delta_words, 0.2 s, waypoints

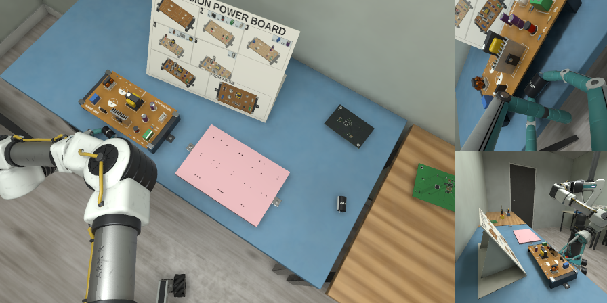R -334 950 406, 46 59 67, -33 81 -48, 61, tips 0 54 154, 24 14 200, -25 15 200. Base. Camera 983, 3 94 34, 100 -3 0

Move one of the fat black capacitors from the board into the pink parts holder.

R right 4 near 3 close 15t500500500i493499499m506499499
